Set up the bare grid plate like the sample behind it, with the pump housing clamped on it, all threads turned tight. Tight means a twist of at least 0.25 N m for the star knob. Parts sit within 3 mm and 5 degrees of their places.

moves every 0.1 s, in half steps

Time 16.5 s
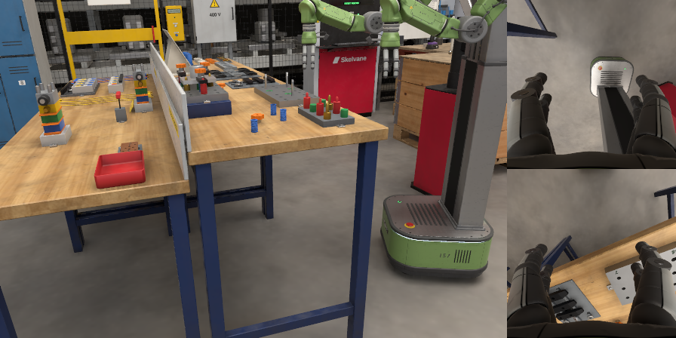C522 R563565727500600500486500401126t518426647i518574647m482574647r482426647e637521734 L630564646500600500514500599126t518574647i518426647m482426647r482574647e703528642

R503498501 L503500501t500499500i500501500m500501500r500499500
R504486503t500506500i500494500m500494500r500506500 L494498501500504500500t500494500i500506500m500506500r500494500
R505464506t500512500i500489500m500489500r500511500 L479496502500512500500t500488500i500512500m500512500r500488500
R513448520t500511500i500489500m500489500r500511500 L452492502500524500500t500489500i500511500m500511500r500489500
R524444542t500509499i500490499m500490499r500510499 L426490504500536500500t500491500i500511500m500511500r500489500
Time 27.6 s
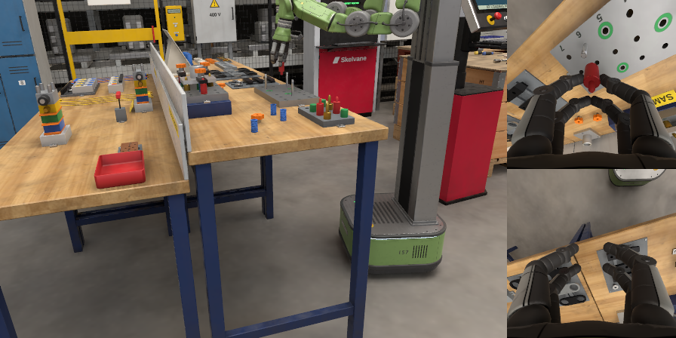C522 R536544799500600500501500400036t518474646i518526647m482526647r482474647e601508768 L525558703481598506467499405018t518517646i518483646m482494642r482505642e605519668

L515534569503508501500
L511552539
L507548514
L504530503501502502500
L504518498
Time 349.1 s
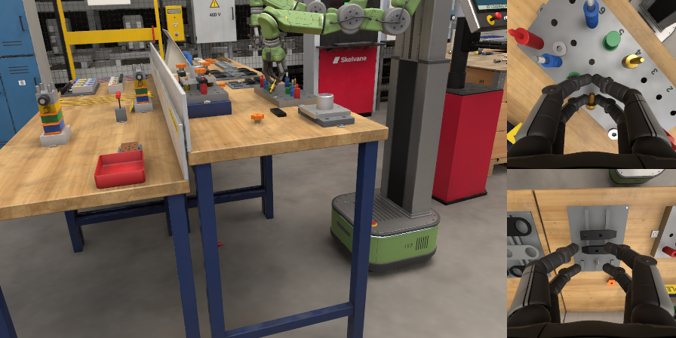C522 R504544771500600500528500404036t519474646i518526647m482526647r482474646e576507760 L521572674509596526587505450000t518507646i518494646m482490647r482512647e593512657

L499476494
L500480496
L503484496t500498499m500506498
L503490496i500503499
L501492497
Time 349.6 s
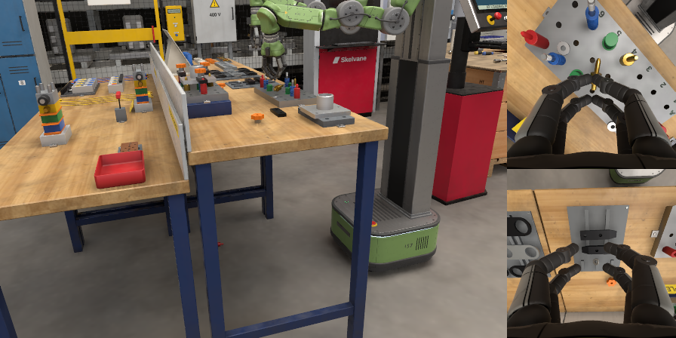C522 R504544771500600500528500404036t519474646i518526647m482526647r482474646e576507760 L520567673509596526586506450000t518507646i518494646m482494646r482508645e593509656

hold
L504496498
hold
hold
hold
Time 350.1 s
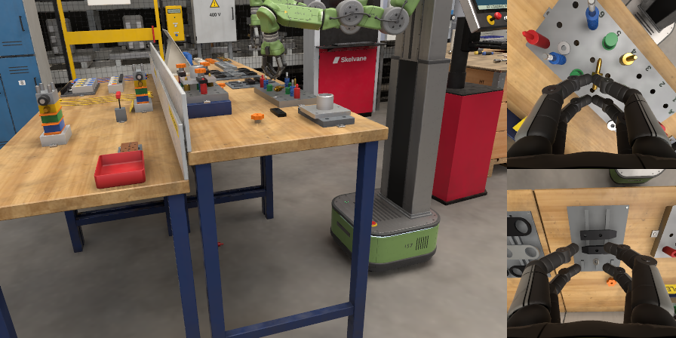C522 R504544771500600500528500404036t519474646i518526647m482526647r482474646e576507760 L520566673509596526587505450000t518507646i518494646m482494646r482508645e593509656

L505500502489498505500t500499499i500502499m500501499r500499499
L509502504476498510500t500503500i500497500m500496500r500503500
L516504510461496516500t500508501i500491501m500491501r500508501
L521506514448494522500t500509501i500490501m500490501r500509501
L523510518441494526500
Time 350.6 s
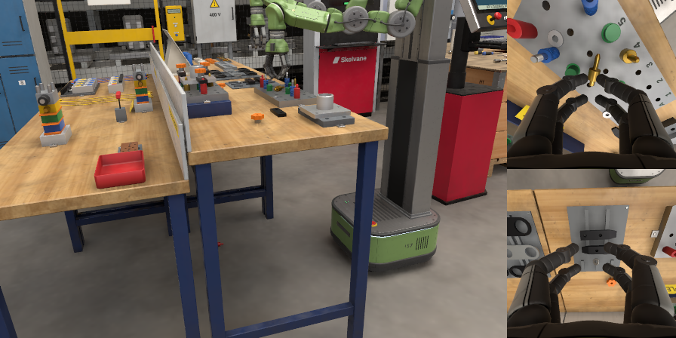C522 R504544772500600500528500404036t519474646i518526647m482526647r482474646e576507760 L523568674495600494588502452014t518515647i518486647m482486646r482515646e600515664

L523510518440494528500
L523510518442494527500
L520510517447494525500
L514508511463496519500
L509506504477498512500
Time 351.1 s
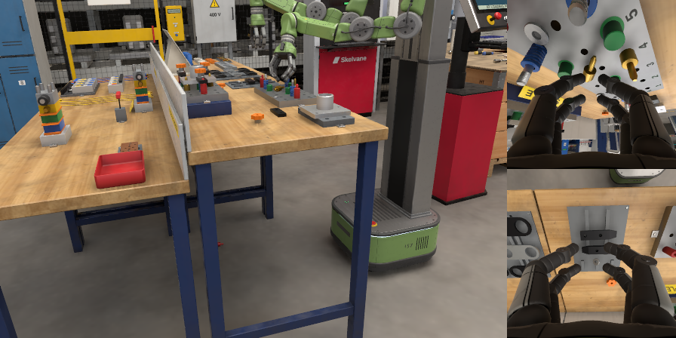C522 R504544772500600500528500404036t519474646i518526647m482526647r482474646e576507760 L526570677477585452590500456018t518517647i518483647m482483646r482517646e611525675

L505504502488500506500
L505502502493500504500
L506500499495500503500
hold
hold
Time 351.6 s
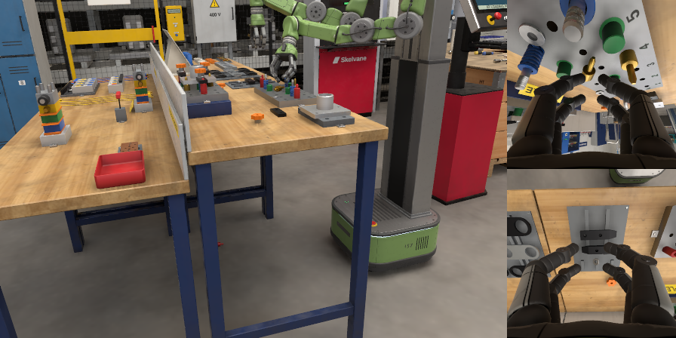C522 R504544771500600500528500404036t519474646i518526647m482526647r482474646e576507760 L527571677474581447590500456018t518517647i518483647m482483646r482517646e613526677

hold
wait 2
L502510499498498501500
L499518498496498502500
L501522497
L502520499
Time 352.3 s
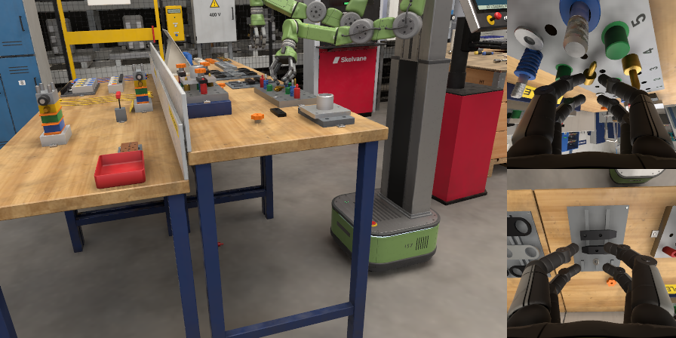C522 R504544772500600500528500404036t519474646i518526647m482526647r482474646e576507760 L526574677475580446590500457018t518517647i518483647m482483646r482517646e612527677

L504518498
L504516498
L504514498
L502508499
L502504499
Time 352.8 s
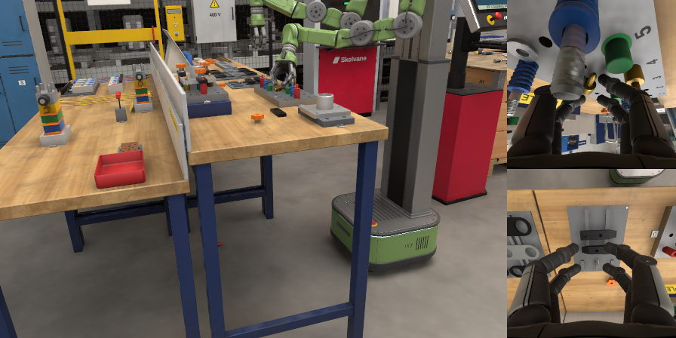C522 R504544771500600500528500404036t519474646i518526647m482526647r482474646e576507760 L527578677475580446590500457018t518517647i518483647m482483646r482517646e612529677

hold
hold
Lt500495500i500505500m500504500r500496500
hold
Lt500495500i500505500m500504500r500496500
Lt500495500i500506500m500505500r500496500
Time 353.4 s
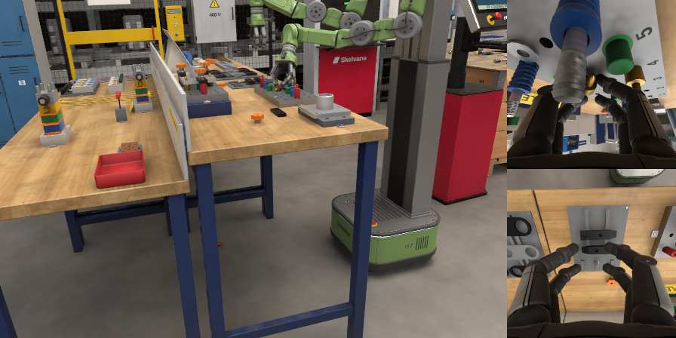C522 R504544772500600500528500404036t519474646i518526647m482526647r482474646e576507760 L526578677474580446590500457009t518512647i518487647m482487646r482513646e612529677

Lt500495500i500506500r500496500
Lt500500499i500501499m500505500r500496500
L504500498m500505500r500495500
Lt500500499m500505500r500495500
Lr500495500
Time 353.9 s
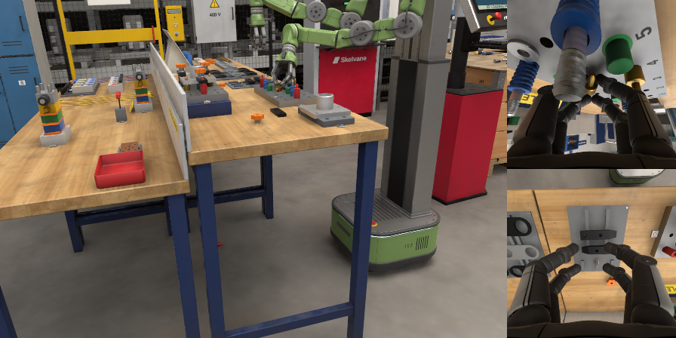C522 R504544771500600500528500404036t519474646i518526647m482526647r482474646e576507760 L526578677474580446590500457009t518512647i518488647m482494647r482508647e612529677

Lt500497499i500504499m500502499r500497499
Lt500494497i500509497m500507496r500493496
Lt500491496i500512495m500511494r500490494
hold
Lt500495498i500508497m500507497r500494497
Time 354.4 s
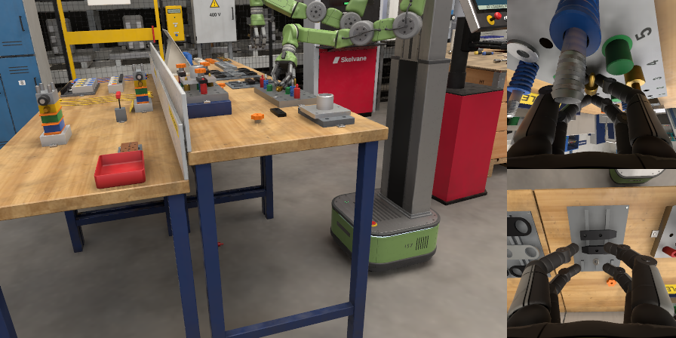C522 R504544771500600500528500404036t519474646i518526647m482526647r482474646e576507760 L527578677474580446590500457005t518511646i518490646m482495645r482506646e612529677

hold
hold
L502492499
L502486499
L502480499t500496499i500506498m500505498r500495498
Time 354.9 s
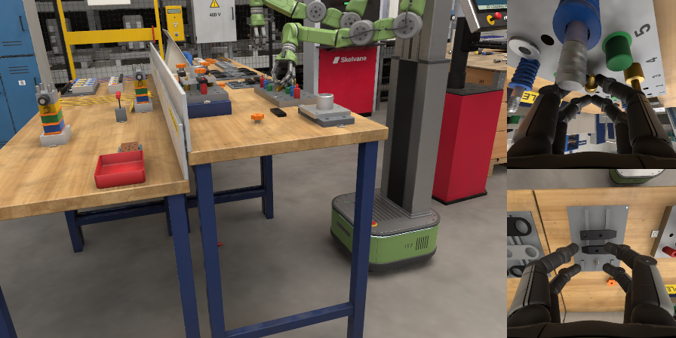C522 R504544771500600500528500404036t519474646i518526647m482526647r482474646e576507760 L526577677474580446590500457006t518511646i518489646m482494646r482507646e612528677

L504480498t500497499i500505498m500503499r500497499
L504480498
L504482498t500495498i500506498m500505498r500495498
L502480499i500507497m500506497r500494497
L502482499t500494498i500509497m500507497r500493497
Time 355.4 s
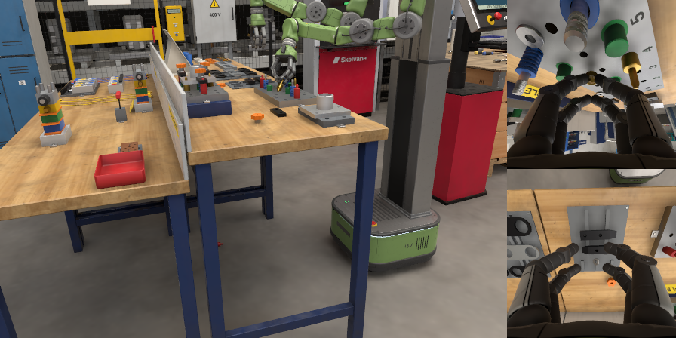C522 R504544771500600500528500404036t519474646i518526647m482526647r482474646e576507760 L526572677474580446590500457006t518511646i518489646m482494646r482507646e612527677

L502482499t500493497i500510496m500508496r500492496
L504480498t500492497i500511496m500509496r500491496
L503478496i500511495m500510496r500490496
L501478493
L501478493
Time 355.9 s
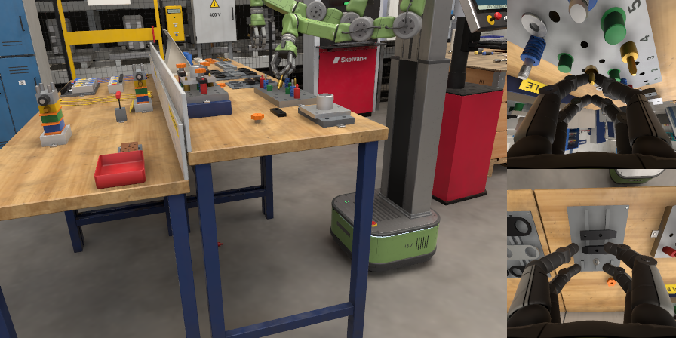C522 R504544771500600500528500404036t519474646i518526647m482526647r482474646e576507760 L526567677474580446590500457005t518511647i518490646m482495646r482506646e612525677

L501478493
L499482494
L500484496
L503488496
L503492496
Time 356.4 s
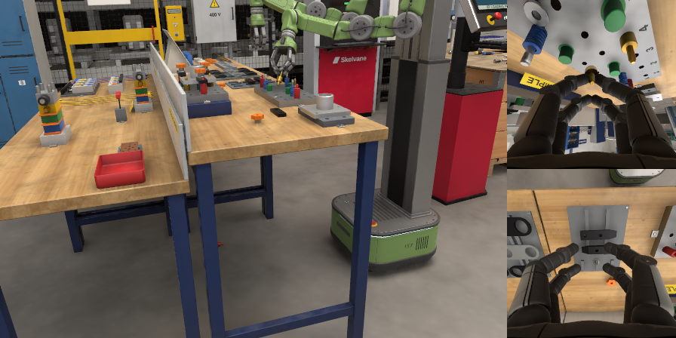C522 R504544771500600500528500404036t519474646i518526647m482526647r482474646e576507760 L526563676474580446590500457005t518511647i518490646m482495646r482506646e611523677

hold
L502496499
hold
hold
L504498498
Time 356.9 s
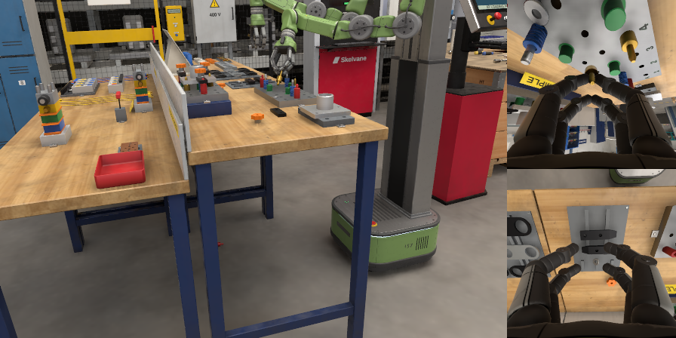C522 R504544771500600500528500404036t519474646i518526647m482526647r482474646e576507760 L526563676474580446590500457005t518511647i518490646m482495646r482506646e611523677

hold
hold
hold
L497496477514500493500t500491496i500513494m500512494r500488494
L490496454530500485500t500487494i500518491m500517491r500483491
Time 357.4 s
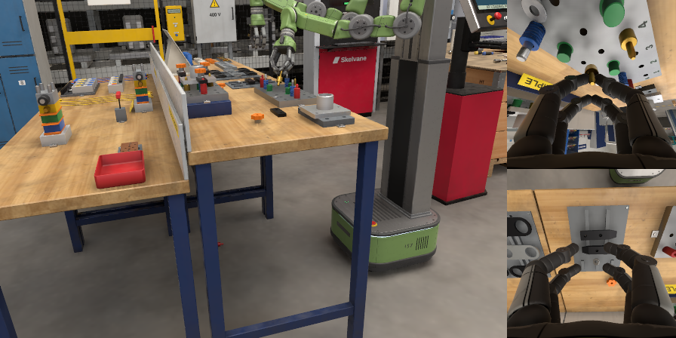C522 R504544772500600500528500404036t519474646i518526647m482526647r482474646e576507760 L525563673478584451590499457005t518511646i518490646m482495646r482506646e611523675

L481498427548500475500i500519491
L474502410558500468500t500486494m500518491r500482491
L473504408560500467500
L481508422553500473500e430454426
Re496498500 L490512454534500483500e455486451
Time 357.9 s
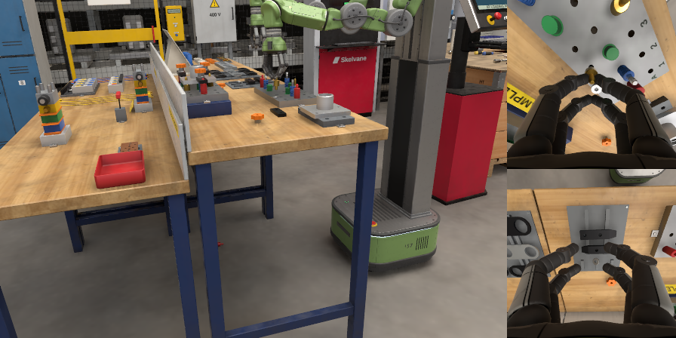C522 R503544771500600500528500404036t519474646i518526647m482526647r482474646e576507760 L519565653502600497590496456004t518510646i518490646m482496646r482506646e596512657

L501516484
L504514500503500501500
L505508502
L504506498
hold
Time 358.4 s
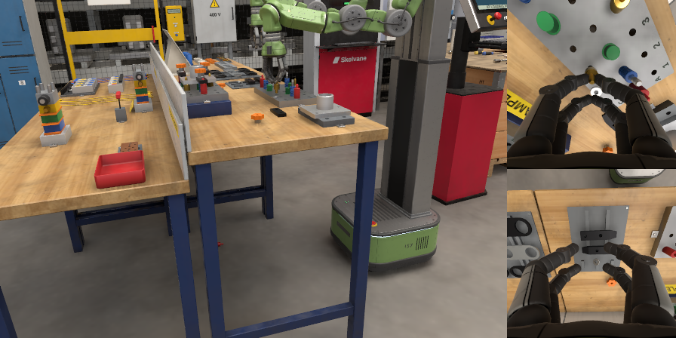C522 R504544772500600500528500404036t519474646i518526647m482526647r482474646e576507760 L519569653503600500590497456004t518510646i518490646m482496646r482506646e595514655

L501500497
hold
hold
L504498500500500500500
hold
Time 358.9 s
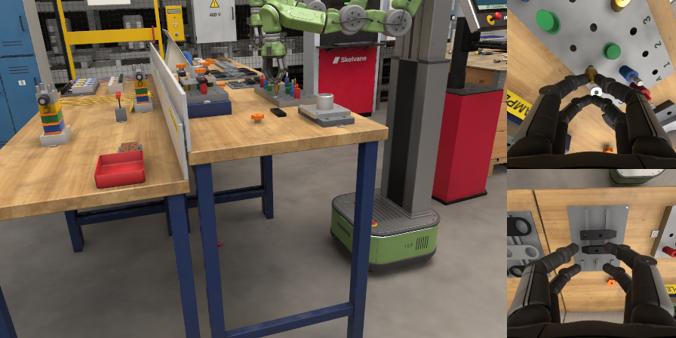C522 R504544771500600500528500404036t519474646i518526647m482526647r482474646e576507760 L519569653503600500590497456004t518510646i518490646m482496646r482506646e595514655

hold
hold
L502498499502500499500
L502498499504500498500
L504498498504500498500
L505500497505500497500
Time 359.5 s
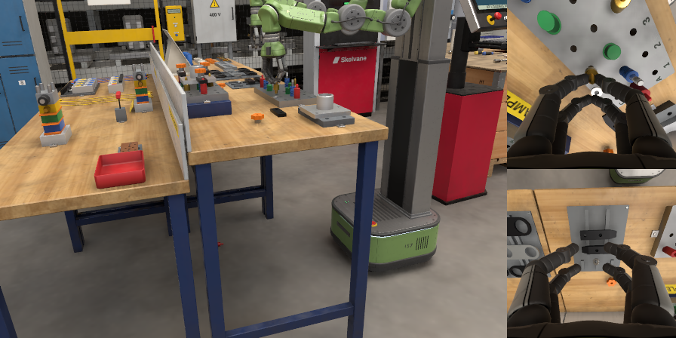C522 R504544771500600500528500404036t519474646i518526647m482526647r482474646e576507760 L519569653504600501590497456004t518510646i518490646m482496646r482506646e594513654

hold
L502498499504500498500
L503498501504500498500
L504500500506500499500
L504500498
